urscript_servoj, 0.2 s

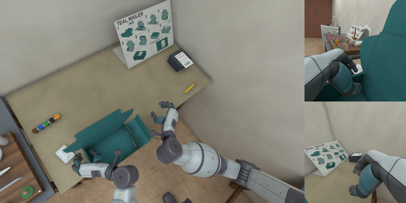R joints 20 20 -34 116 -43 -96 119, 630 -208 154, 72 -8 -69, 11 -97 22, 44, tips 21 26 153, 30 90 155, 6 90 155. L joints 22 23 -37 106 -33 -85 127, 672 195 67, 69 -7 -72, -23 -96 -13, 38, tips 21 -29 153, 30 -87 154, 6 -87 155. Torso joints 553. Base. Camera 486 118 950, 22 -37 -90, -62 -77 16
servoj([0.3413, 0.3441, -0.5912, 2.0324, -0.7477, -1.6802, 2.0714]) # right
rq_move(161) # right
set_thumb([0.021, 0.026, 0.153]) # right
set_index([0.030, 0.090, 0.155]) # right
set_middle([0.006, 0.090, 0.155]) # right
servoj([0.3816, 0.4033, -0.6495, 1.8516, -0.5782, -1.4820, 2.2170]) # left
rq_move(174) # left
set_thumb([0.021, -0.029, 0.153]) # left
set_index([0.030, -0.087, 0.154]) # left
set_middle([0.006, -0.087, 0.155]) # left
set_torso([0.553])
set_base([0.000, 0.000, 0.0000])

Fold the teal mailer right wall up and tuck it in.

servoj([0.3407, 0.3446, -0.5908, 2.0329, -0.7468, -1.6792, 2.0720]) # right
set_thumb([0.020, 0.025, 0.153]) # right
servoj([0.3981, 0.3317, -0.6529, 1.7570, -0.6552, -1.5465, 2.2836]) # left
set_base([0.000, 0.000, 0.0001])
